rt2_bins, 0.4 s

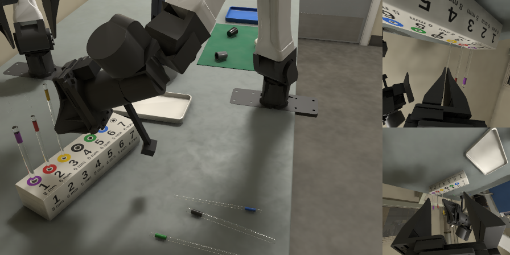R 240 -163 190, 36 41 -84, -77 64 -1, 75. L 400 -31 115, 9 -93 -36, 100 9 1, 4. Camera 823 287 491, -77 -19 -61, -23 97 0

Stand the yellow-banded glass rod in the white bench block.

0 128 128 128 128 128 128 0 129 128 118 129 130 129 255
